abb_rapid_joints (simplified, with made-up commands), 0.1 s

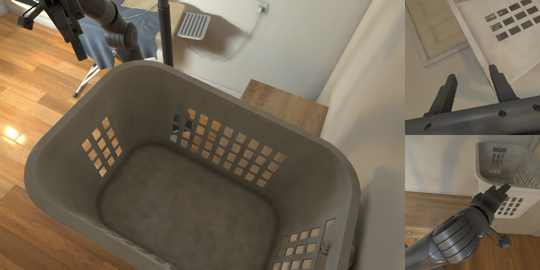R joints 77 4 42 38 44 76 68, 484 -165 1692, 96 16 -23, -25 10 -96, 56. Camera 1045 -76 2101, -52 20 -83, 32 95 3
MoveAbsJ [76.9,4.4,41.9,37.7,43.9,75.5,67.7], v10, fine, tool0;
g_MoveTo 56.3;

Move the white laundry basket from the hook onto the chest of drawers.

MoveAbsJ [86.6,-3.7,36.9,50.2,65.7,78.4,52.3], v500, fine, tool0;
